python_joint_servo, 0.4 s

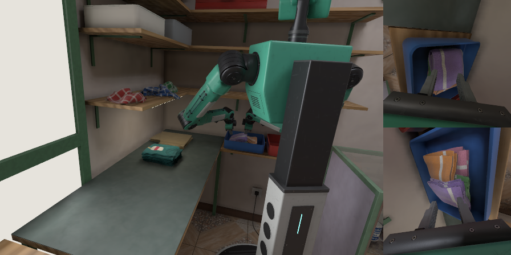R joints 25 11 -46 96 -10 -81 -24, 636 -67 954, 66 -12 -74, -69 28 -67, 41. L joints 40 24 -62 88 30 -51 -58, 671 30 937, 55 -39 -74, 70 -28 66, 41. Torso joints 827. Base. Camera -808 506 1387, 95 -11 -28, -10 -99 5
right.servo_j([0.432, 0.188, -0.810, 1.670, -0.174, -1.415, -0.425])
right.gripper.move(0.041)
left.servo_j([0.693, 0.411, -1.073, 1.533, 0.529, -0.882, -1.007])
left.gripper.move(0.041)
torso.move(0.827)
base.move(0.000, 0.000, 0.000)

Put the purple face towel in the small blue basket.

right.servo_j([0.422, 0.197, -0.823, 1.696, -0.213, -1.412, -0.412])
left.servo_j([0.680, 0.428, -1.063, 1.566, 0.506, -0.863, -0.994])
